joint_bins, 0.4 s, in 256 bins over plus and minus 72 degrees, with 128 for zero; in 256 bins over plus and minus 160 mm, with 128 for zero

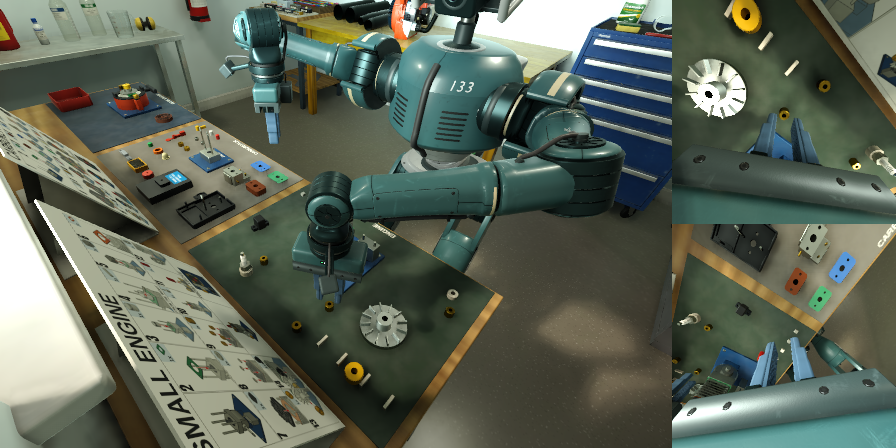R joints 114 58 -91 117 -69 101 -72, 372 -233 186, 0 0 -100, -73 -69 0, 20. L joints 102 19 -108 77 -76 79 83, 530 82 49, 0 0 -100, 47 -88 0, 22. Torso joints 263. Base. Camera 791 318 528, -56 -49 -67, -67 74 2

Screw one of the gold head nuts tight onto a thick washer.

128 128 128 128 128 128 128 47 124 128 126 128 125 124 129 62 128 128 128 128
